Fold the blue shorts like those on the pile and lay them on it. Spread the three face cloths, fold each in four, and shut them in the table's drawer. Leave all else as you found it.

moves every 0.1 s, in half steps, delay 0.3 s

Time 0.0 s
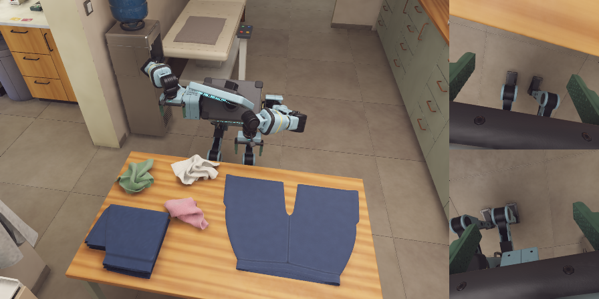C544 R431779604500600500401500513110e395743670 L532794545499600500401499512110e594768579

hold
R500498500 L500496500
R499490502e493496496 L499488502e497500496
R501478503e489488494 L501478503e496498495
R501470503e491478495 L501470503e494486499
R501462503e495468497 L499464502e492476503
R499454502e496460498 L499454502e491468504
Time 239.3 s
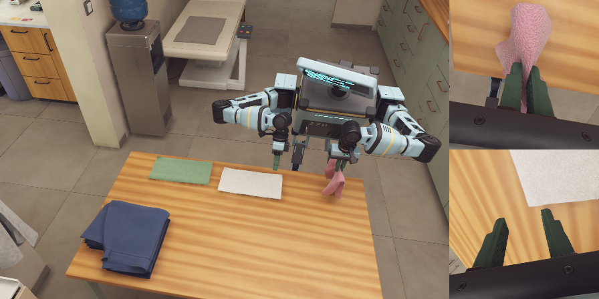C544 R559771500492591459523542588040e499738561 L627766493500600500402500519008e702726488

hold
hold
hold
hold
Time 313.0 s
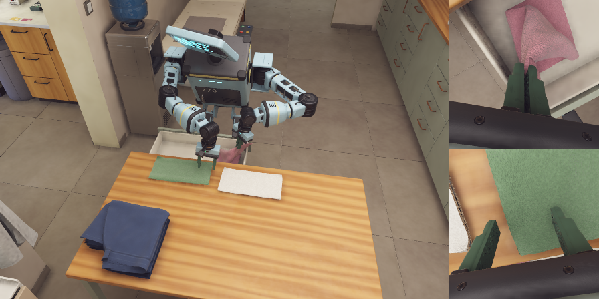C544 R479798526489599487401491513061e431736588 L519800565480598503437485576002e604744584

R502500519 L503500520 B510501500
R504500513 L503500515 B507500500
R503500508 L502500510 B504500500
R500498504
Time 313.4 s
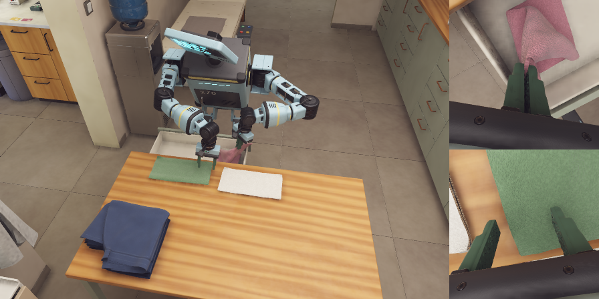C544 R479798526490599487401491513061e426735583 L519800565480598503437485576002e606744579

R501498503
hold
hold
hold
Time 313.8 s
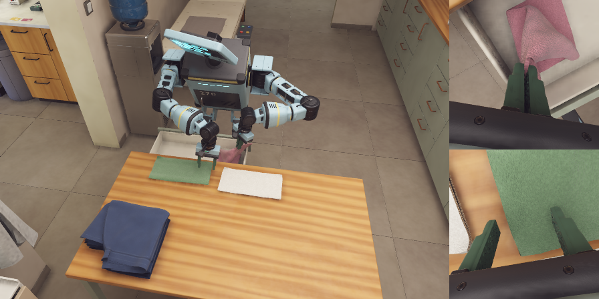C544 R479799526489599487401491513061e425735581 L519800565480598503436484576002e606745578

R502504496504500500497
R503510495509500500491
R504518493513500500500
R501522494513502500500
R502524496509502500500
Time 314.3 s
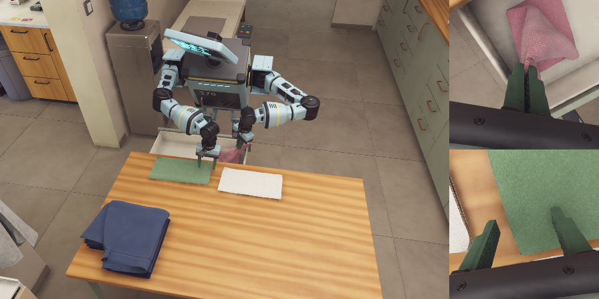C544 R479799526489599488401491513061e426735581 L519800565480598503437484576002e606745578

R500524500504500500500
R500520500
R498514499
R500508500
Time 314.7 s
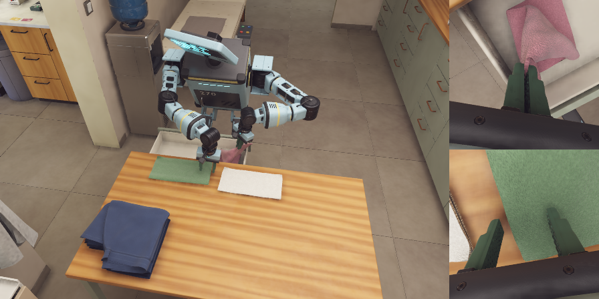C544 R480803524489599497401490513052e432739580 L520800565480598503437484576002e606745578

hold
hold
R497504501500500500494
R496502500500500500490
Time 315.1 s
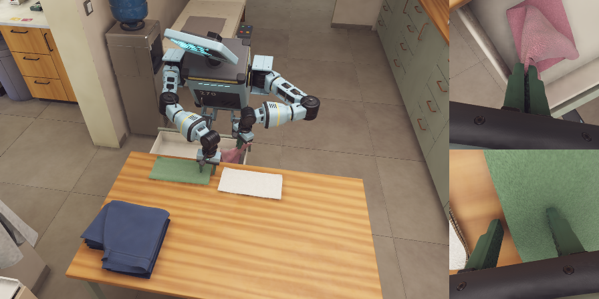C544 R480806524489599498401490512052e432741580 L520800565480598503437484576002e606745578

R495502502
R496502500500500500495
R494502499
R495502502501500498495
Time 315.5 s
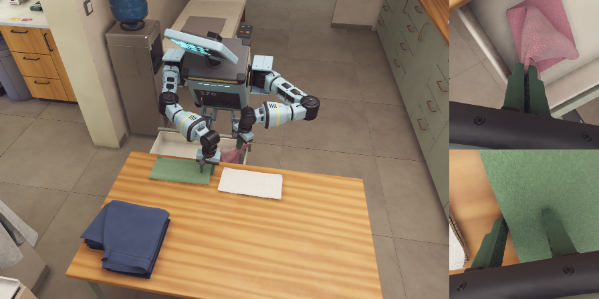C544 R479806525489599498401489512043e432741580 L519800565480598503437484576002e606745578

R493502501
R496504500500500500495
R496504500
R495502502500500500496
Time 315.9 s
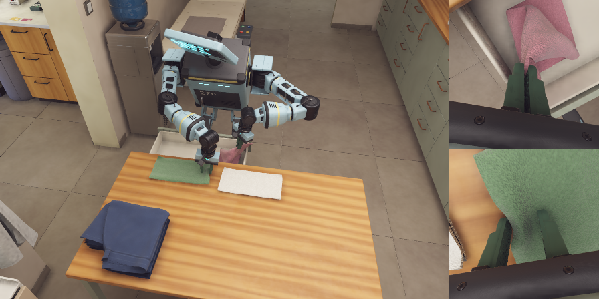C544 R478806525489599498401490512033e431740580 L520800565480598503437484576002e606745578

R493504501
R494504499500500500495
R493504501
R495504502500500500495
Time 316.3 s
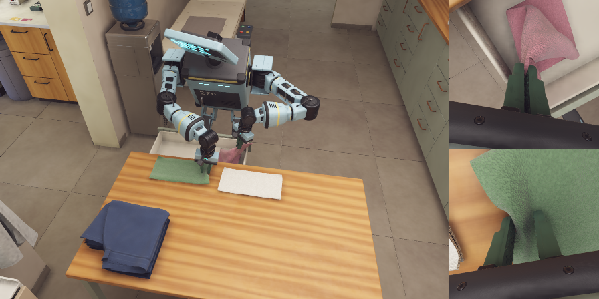C544 R477805525489599498401489512024e430740580 L520800565480598503437484576002e606745578

R493504501
R493504501501500498492
R491504500500500500492
R490508502500500500495
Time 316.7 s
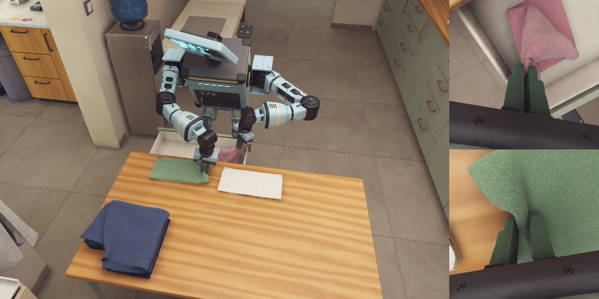C544 R476805525489599498401489512015e429740580 L520800565480598503437484576002e606745578

R493508501500500500495
hold
hold
R495498502501500498500
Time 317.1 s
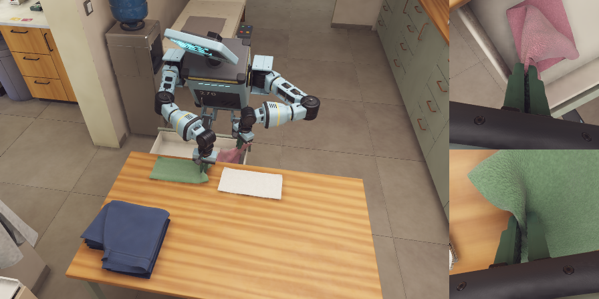C544 R475805525489599497401490512008e427740580 L520800565480598503437484576002e606745578

R490484502
R486470502500500496500
R484458501499500493500
R480454503500500491500
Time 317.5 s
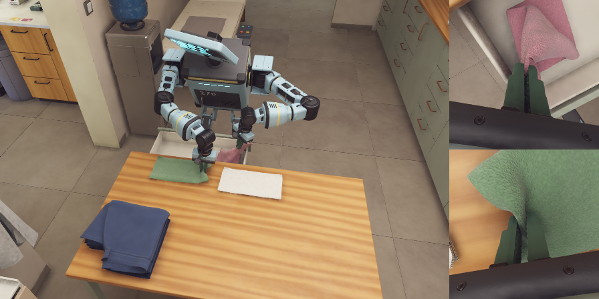C544 R474804525490599498401490512008e426739580 L520800565480598503437484576002e606745578

R478456504500500491500
R474458502500500491500
R471458503498500490500
R467462503497500492500
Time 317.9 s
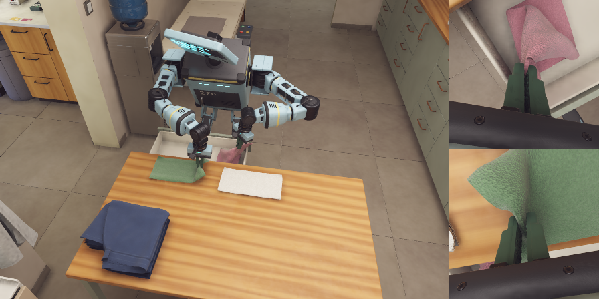C544 R470795526495600497401495512008e419735581 L520800565480598503437484576002e606745578

R464468504499500493500
R461472505500500491500
R459476506498500490500
R456478507498500490500
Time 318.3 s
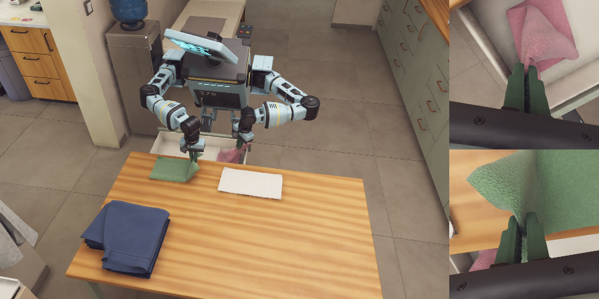C544 R464786526501600496401501512008e410731583 L520800565480598503437484576002e606745578

R454482506500500491500
R453488505500500491500
R453494505498500490500
R452502507498500490500
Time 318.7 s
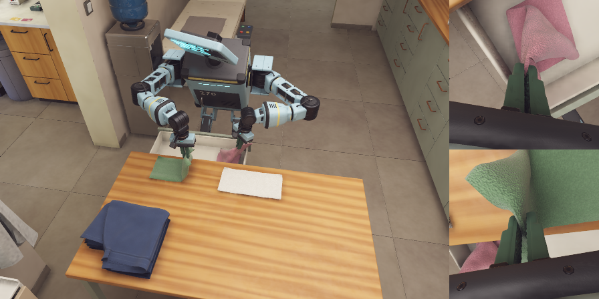C544 R456782528507600495401507512008e399730587 L520800565480598503437484576002e606745578

R452508507500500491500e457508523
R453512507500500491500e458504525
R454514506498500490500e457512527
R457518505498500490500
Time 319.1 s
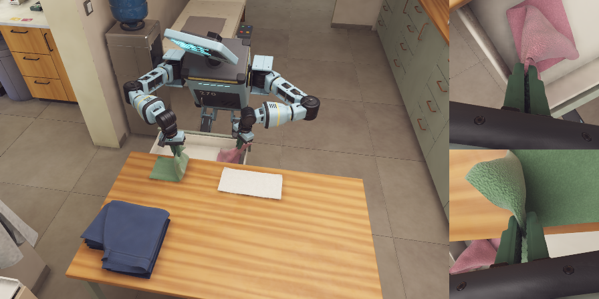C544 R445780529514599494402514512008e389731591 L520800565480598503437484576002e606745578

R459526506500500491500
R461530505500500491500
R464534504498500490500
R470538502498500490500
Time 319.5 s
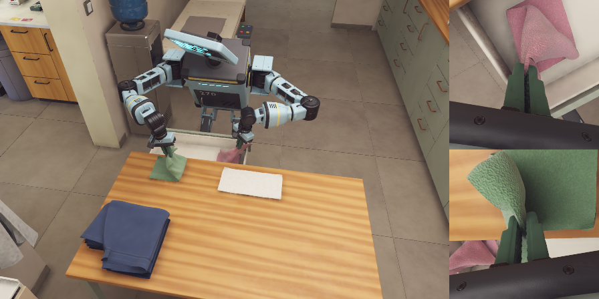C544 R434784530521598494403522512008e380734597 L519800565480598503437484576002e606745578

R473540504498500490500
R476542503498500490500
R479542502499500493500
R484536501499502493500
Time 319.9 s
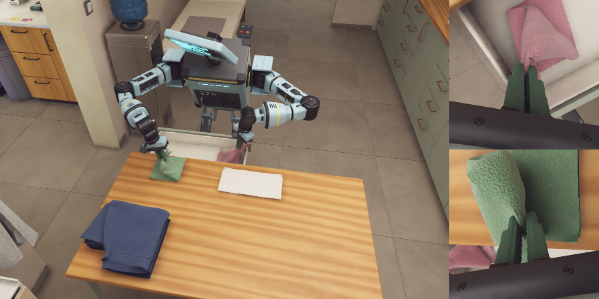C544 R426792531528596493405528512007e374739602 L520800565480598503437484576002e606745578

R491526500
R495514502499500497500
hold
hold
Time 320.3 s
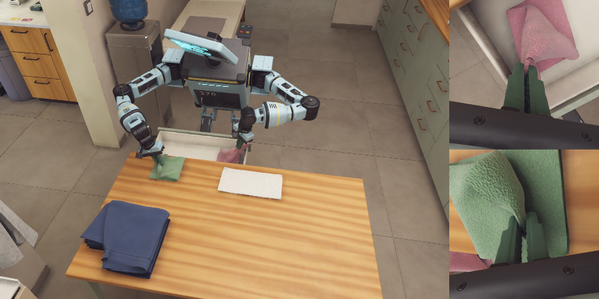C544 R422800532533594492407534512007e370745605 L520800565480598503437484576002e606745578

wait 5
R500500500502500501500
R501500498500500504512
R501500498501500507500
R502500501501500507515
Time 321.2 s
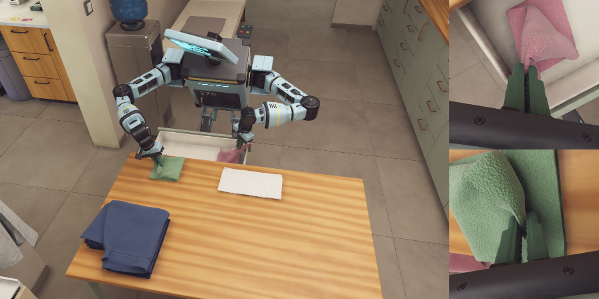C544 R422801532533594492407534512007e370746606 L520800565480598503437484576002e606745578

R500498500501500507500
R500498500502500510512
R503498499502500510500
R503500499502500510513
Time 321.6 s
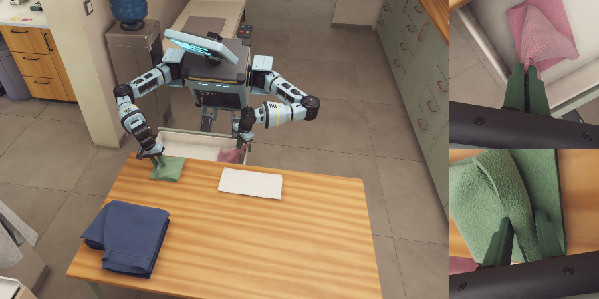C544 R422801532529595493405530512033e371745604 L520800565480598503437484576002e606745578

R500500500502500510500
R500500500501500507507
R502498501501500507500
hold
